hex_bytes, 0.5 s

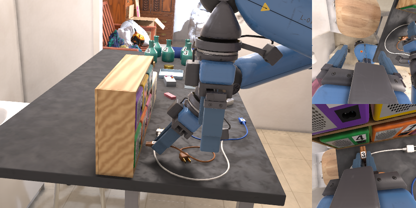R 28 368 724, -61 79 6, 10 0 100, 17. L 99 226 507, 0 100 0, 9 0 100, 94. Camera 1206, 2 34 94, 100 -5 0

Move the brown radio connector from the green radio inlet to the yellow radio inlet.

850A525E6800800800FF57F78007FD800800800000
